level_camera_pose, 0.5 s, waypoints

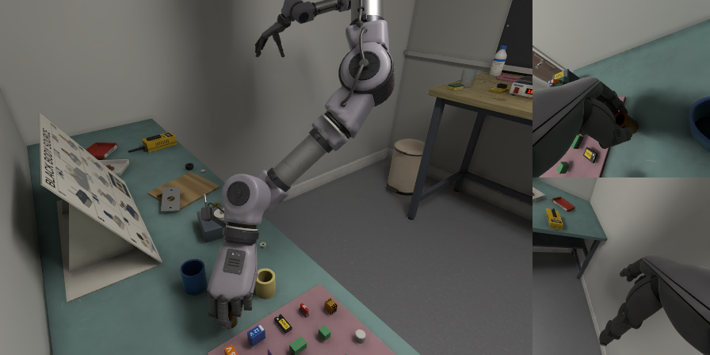R 12 270 1564, 0 100 0, -97 0 26, 96, tips 15 -12 123, 26 105 124, 5 106 125, -16 106 122, -40 102 103. L -85 526 402, 0 100 0, 25 0 97, 23, tips 15 -26 124, 22 -64 125, 5 -64 125, -11 -40 64, -27 -37 58. Base. Camera 564, -1 51 86, 100 2 0
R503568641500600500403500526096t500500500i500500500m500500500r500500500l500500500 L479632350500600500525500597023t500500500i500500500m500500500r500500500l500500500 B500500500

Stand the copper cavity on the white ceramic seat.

L477623358500600500525500597008t502484496i499509498m500508497r500500496l500500496
